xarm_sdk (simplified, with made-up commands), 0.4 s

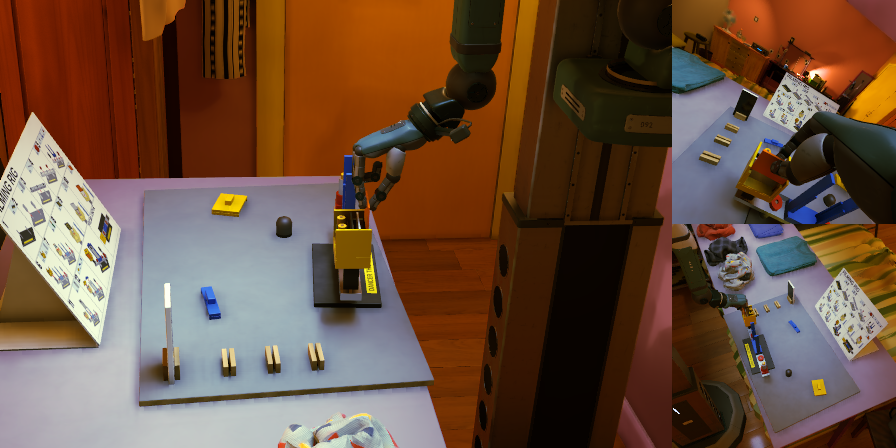R 100 -427 226, 17 -19 -97, -18 -97 16, 0, tips 15 40 124, 16 53 125, 6 45 62. Base. Camera 1435 -638 885, -88 11 -46, 10 99 4
arm.set_servo_cartesian([100.0, -427.3, 225.6, 170.7, -11.5, -8.6])
arm.set_gripper_position(0)
arm.move_thumb(15.4, 40.0, 123.7)
arm.move_index(16.5, 52.9, 125.1)
arm.move_middle(6.4, 44.8, 62.4)
base.move(0.0, 0.0, 0.0)

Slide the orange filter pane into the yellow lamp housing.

arm.set_servo_cartesian([99.9, -427.3, 215.9, 170.6, -11.5, -8.7])
arm.move_thumb(16.4, 50.8, 119.8)
arm.move_index(17.9, 43.6, 121.5)
arm.move_middle(6.4, 44.8, 62.3)
base.move(-0.2, 0.0, 0.0)
